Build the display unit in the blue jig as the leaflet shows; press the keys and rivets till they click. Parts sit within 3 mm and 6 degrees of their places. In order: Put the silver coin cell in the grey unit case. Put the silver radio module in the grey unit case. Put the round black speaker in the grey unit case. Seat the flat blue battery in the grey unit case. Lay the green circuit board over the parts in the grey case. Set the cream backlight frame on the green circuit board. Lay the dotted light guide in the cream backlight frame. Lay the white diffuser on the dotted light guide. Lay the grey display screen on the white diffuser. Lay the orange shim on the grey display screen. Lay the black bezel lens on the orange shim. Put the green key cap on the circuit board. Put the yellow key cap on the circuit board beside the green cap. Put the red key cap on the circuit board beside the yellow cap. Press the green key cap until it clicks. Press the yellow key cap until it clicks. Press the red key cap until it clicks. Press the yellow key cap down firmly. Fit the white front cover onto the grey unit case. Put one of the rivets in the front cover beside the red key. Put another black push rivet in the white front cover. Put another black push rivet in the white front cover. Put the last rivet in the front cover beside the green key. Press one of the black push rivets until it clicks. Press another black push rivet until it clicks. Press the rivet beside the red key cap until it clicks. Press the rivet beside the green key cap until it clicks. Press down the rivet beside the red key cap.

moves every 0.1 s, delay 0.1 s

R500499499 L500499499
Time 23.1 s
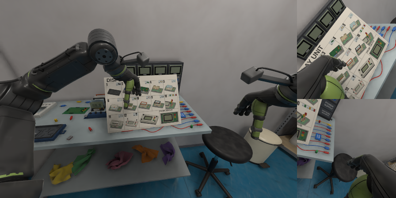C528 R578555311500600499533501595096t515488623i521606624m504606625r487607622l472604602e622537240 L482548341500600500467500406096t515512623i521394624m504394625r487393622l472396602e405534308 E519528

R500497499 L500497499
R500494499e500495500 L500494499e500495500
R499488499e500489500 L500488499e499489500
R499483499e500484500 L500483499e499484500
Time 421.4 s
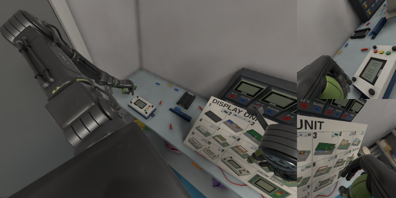C549 R590597264500600500600500494019t515530624i524564625m506564625r490541566l478539559e609527206 L469625372524597509410526466000t521456581i518452625m506456574r490460566l477461559e418522326 E553549

hold
L509500493
L519501487
L527502483
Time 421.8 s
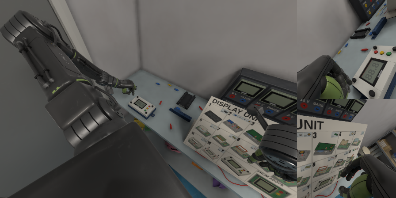C549 R590597264500600500600500494019t515530624i524564625m506564625r490541566l478539559e609527206 L472626371524597509410526466000t521456581i518452625m506456574r490460566l477461559e417522326 E553549

L532502481
L534502480
L531502481
L522501486
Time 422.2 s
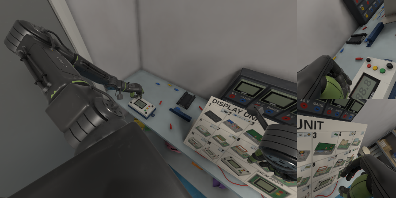C549 R590597264500600500600500494019t515530624i524564625m506564625r490541566l478539559e608527206 L486627363524597509410526466000t521456581i518452625m506456574r490460566l477461559e414527326 E553549

L512500491
L508500494
L508500494
L508500494
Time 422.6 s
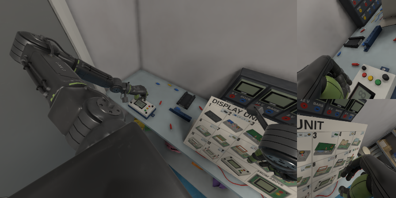C549 R590597264500600500600500494019t515530624i524564625m506564625r490541566l478539559e609527207 L492628359524597509410526466000t521456581i518452625m506456574r490460566l477461559e411534325 E553549

L507499495
L506499496501499500500
L508500494500500500500e487527489
L512500490499501499500e488530490
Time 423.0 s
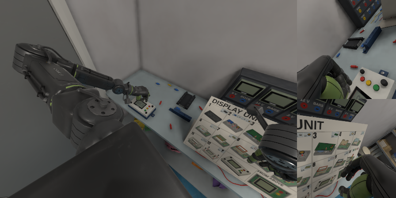C549 R590597264500600500600500494019t515530624i524564625m506564625r490541566l478539559e608527207 L495628358524597510410526466000t521456581i518452625m506456574r490460566l477461559e408539322 E553549

Re500499500 L514500489e491532491
Re499499501 L516500491e496528495
L516500490e500521499
L514502492e503517502
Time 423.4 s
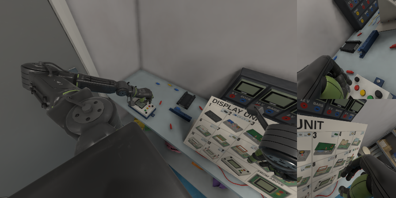C549 R590597264500600500600500494019t515530624i524564625m506564625r490541566l478539559e608526207 L502629353524597509410526466000t521456581i518452625m506456574r490460566l477461559e405554319 E553549

L510507494e503513503
L505509497
L501507498
L499504499
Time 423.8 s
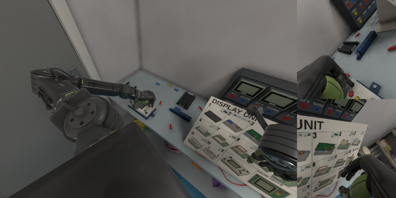C549 R590597264500600500600500494019t515530624i524564625m506564625r490541566l478539559e608527207 L504632352525597509410526466000t521456581i518453624m506456574r490460566l477461559e406559320 E553549

L498505499
L498506499i499499500
L498506499500500501500
hold
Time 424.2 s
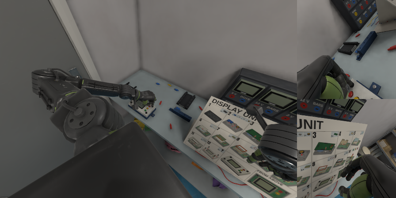C549 R590597265500600500600500494019t515530624i524564625m506564625r490541566l478539559e608527207 L505632353525596510410527467000t521456581i517453624m506456574r490460566l477461559e406559320 E553549

Li499497501
Li500499501
L496507499i499497501
L495509500
L493513500
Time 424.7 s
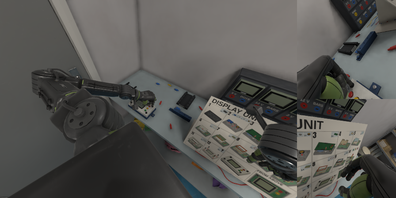C549 R590597265500600500600500494019t515530624i524564625m506564625r490541566l478539559e608527208 L505632353526596510410528467000t521456581i517452624m506456574r490460566l477461559e406559320 E553549

L492517501
L491520501
hold
L501501502500500500500
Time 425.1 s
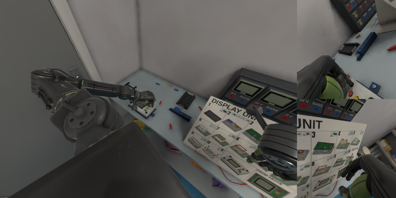C548 R590597265500600500600500494019t515530624i524564625m506564625r490541566l478539559e609527209 L504633353528595511410530467000t521456581i517450625m506456574r490460566l477461559e406559321 E553549

hold
Li500502499
hold
Li500499500
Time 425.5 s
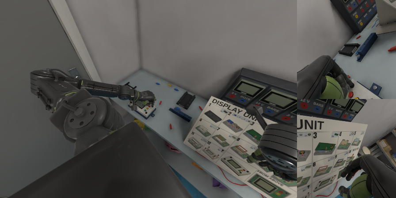C549 R590597265500600500600500494019t515530624i524564625m506564625r490541566l478539559e608527207 L505632352529595510410531468000t521456581i517453624m506456574r490460566l477461559e405559319 E553549

L498499500i499497501
L497491502i499496501
L495484503500500501500i499497501
L492487503i500502500
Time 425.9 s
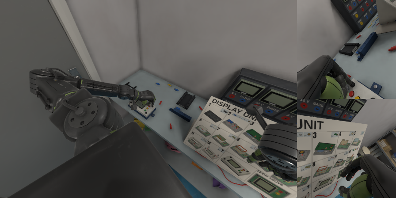C549 R590597265500600500600500494019t515530624i524564625m506564625r490541566l478539559e608527207 L504631353528595510410530467000t521456581i517450625m506456574r490460566l477461559e405557319 E553549

L489493504500500501500i500502500
L487497506i501503499
L486498507
L486498507500499500500i500501500
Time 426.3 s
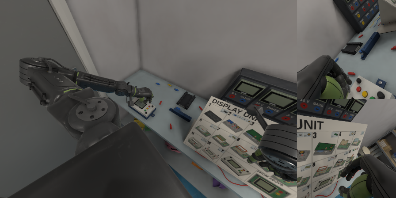C549 R590597264500600500600500494019t515530624i524564625m506564625r490541566l478539559e608527207 L499628355527596510410529467000t521456581i517451625m506456574r490460566l477461559e406547320 E553549

L485498507
L483498509500500501500
L481498509
L478498510499500501500
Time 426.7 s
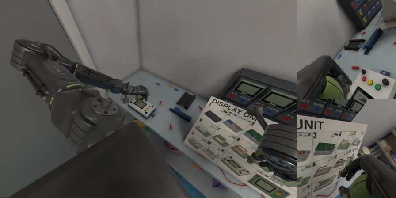C549 R590597264500600500600500494019t515530624i524564625m506564625r490541566l478539559e608527207 L492627360526596510410528467000t521456581i517452625m506456574r490460566l477461559e411533324 E553549

L472498513499500501500
L467498516500500502500
L465497517500499502500
L469497516
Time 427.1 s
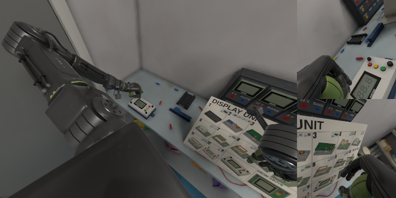C549 R590597264500600500600500494019t515530624i524564625m506564625r490541566l478539559e608527207 L479626367524597509410526466000t521456581i517452625m506456574r490460566l477461559e414525325 E553549

L474497513500500501500
L483498508
L492498503500500501500
hold
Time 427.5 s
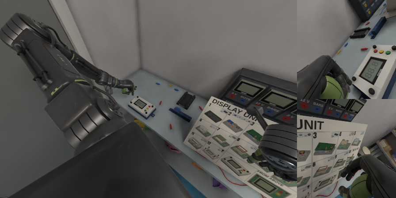C549 R590597264500600500600500494019t515530624i524564625m506564625r490541566l478539559e609527207 L469626372523597509409525466000t521456581i517452625m506456574r490460566l477461559e416523325 E553549

L500499499
hold
L499496497
L496488494
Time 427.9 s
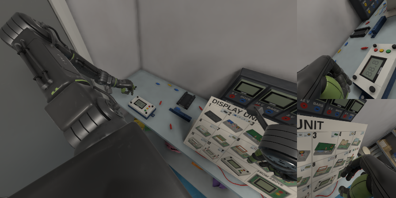C549 R590597264500600500600500494019t515530624i524564625m506564625r490541566l478539559e608527206 L469626372523597509409524466000t521456581i517452625m506456574r490460566l477461559e416523325 E553549

L493478491
L491471487
L490467484
L488466484
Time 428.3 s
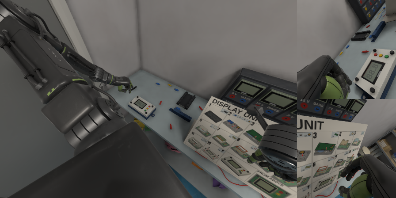C549 R590597264500600500600500494019t515530624i524564625m506564625r490541566l478539559e609527206 L465614367523597509409524466000t521456581i517452625m506456574r490460566l477461559e416512318 E553549

L489469486
L492476489
L495485493
L498493497
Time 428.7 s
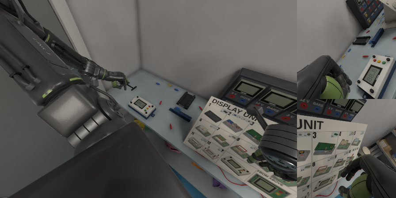C549 R590597264500600500600500494019t515530624i524564625m506564625r490541566l478539559e608527207 L461604363523597509409524466000t521456581i517452625m506456574r490460566l477461559e418502311 E553549

hold
hold
hold
hold
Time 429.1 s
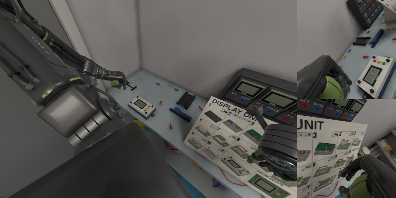C549 R590597264500600500600500494019t515530624i524564625m506564625r490541566l478539559e608527207 L461604362523597509409524466000t521456581i517452625m506456574r490460566l477461559e418502310 E553549

hold
hold
hold
hold
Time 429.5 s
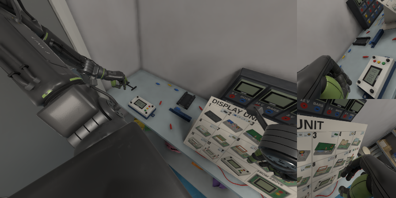C549 R590597264500600500600500494019t515530624i524564625m506564625r490541566l478539559e608527207 L461604362523597509409524466000t521456581i517452625m506456574r490460566l477461559e418502311 E553549

hold
hold
hold
hold
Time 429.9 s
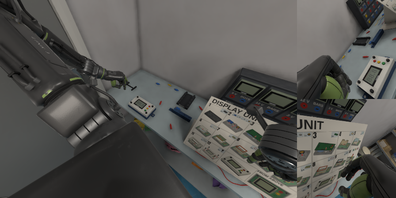C549 R590597264500600500600500494019t515530624i524564625m506564625r490541566l478539559e608527207 L461604362523597509409524466000t521456581i517452625m506456574r490460566l477461559e418502311 E553549

done
